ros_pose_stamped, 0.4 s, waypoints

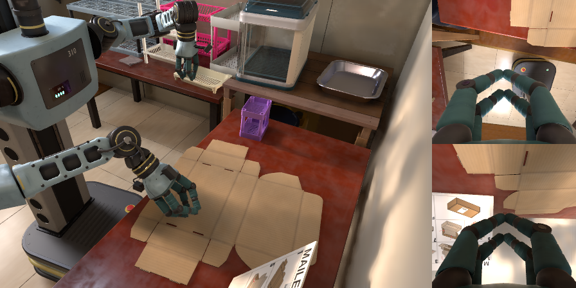R 585 -196 777, 69 1 -72, 1 100 3, 0, tips 19 -5 131, 19 8 131, -19 6 131, -19 -7 130. L 357 316 855, 0 0 -100, 0 -100 0, 0, tips 19 5 131, 19 -8 130, -19 -6 130, -19 7 130. Base. Camera 796 -640 1352, -25 75 -61, 94 34 2
right_pose: {position: {x: 0.5851, y: -0.1965, z: 0.7772}, orientation: {x: 0.009, y: 0.929, z: 0.011, w: 0.371}}
right_gripper: {position: 0.0000}
right_thumb: {thumb_x: 0.0186, thumb_y: -0.0048, thumb_z: 0.1306}
right_index: {index_x: 0.0186, index_y: 0.0083, index_z: 0.1306}
right_middle: {middle_x: -0.0186, middle_y: 0.0062, middle_z: 0.1305}
right_ring: {ring_x: -0.0186, ring_y: -0.0070, ring_z: 0.1302}
left_pose: {position: {x: 0.3575, y: 0.3162, z: 0.8552}, orientation: {x: 1.000, y: 0.000, z: -0.001, w: 0.001}}
left_gripper: {position: 0.0000}
left_thumb: {thumb_x: 0.0186, thumb_y: 0.0049, thumb_z: 0.1306}
left_index: {index_x: 0.0186, index_y: -0.0083, index_z: 0.1304}
left_middle: {middle_x: -0.0186, middle_y: -0.0065, middle_z: 0.1302}
left_ring: {ring_x: -0.0186, ring_y: 0.0066, ring_z: 0.1303}
base: {forward: 0.0000, left: 0.0000, turn_left: 0.000}

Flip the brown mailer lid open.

right_pose: {position: {x: 0.5806, y: -0.1993, z: 0.7727}, orientation: {x: 0.005, y: 0.934, z: -0.003, w: 0.358}}
right_thumb: {thumb_x: 0.0186, thumb_y: -0.0026, thumb_z: 0.1291}
right_index: {index_x: 0.0186, index_y: 0.0050, index_z: 0.1298}
right_middle: {middle_x: -0.0186, middle_y: 0.0027, middle_z: 0.1291}
right_ring: {ring_x: -0.0186, ring_y: -0.0028, ring_z: 0.1291}
left_pose: {position: {x: 0.3835, y: 0.2304, z: 0.8436}, orientation: {x: 0.980, y: -0.029, z: 0.024, w: 0.194}}
left_thumb: {thumb_x: 0.0186, thumb_y: 0.0025, thumb_z: 0.1297}
left_index: {index_x: 0.0186, index_y: -0.0040, index_z: 0.1293}
left_middle: {middle_x: -0.0186, middle_y: -0.0033, middle_z: 0.1288}
left_ring: {ring_x: -0.0186, ring_y: 0.0034, ring_z: 0.1288}
base: {forward: -0.0001, left: 0.0001, turn_left: 0.000}
